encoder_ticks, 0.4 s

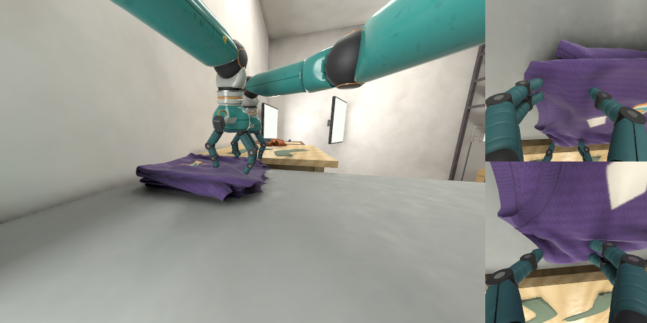R joints 107 56 -71 48 81 -82 -29, 719 -359 84, 22 -12 -97, 70 71 7, 70, tips 0 -44 146, 12 43 147, -12 43 147. L joints 135 1 -101 39 -65 71 108, 556 -213 86, 18 -9 -98, 71 70 7, 70, tips 0 44 145, 12 -43 147, -12 -43 147. Torso joints 386. Base. Head -28 10. Camera 178 -44 167, 87 -46 -17, -47 -88 0
3268,2689,1243,2596,2964,1114,1719,70,0,-44,146,12,43,147,-12,43,147,3585,2057,896,2495,1308,2861,3279,70,0,44,145,12,-43,147,-12,-43,147,386,0,0,2048,1729,2163

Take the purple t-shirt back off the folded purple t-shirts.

3253,2678,1244,2589,2958,1130,1720,70,0,-44,146,12,43,147,-12,42,147,3567,2050,889,2489,1300,2847,3276,70,0,44,146,12,-43,147,-12,-43,147,386,0,0,2048,1731,2163
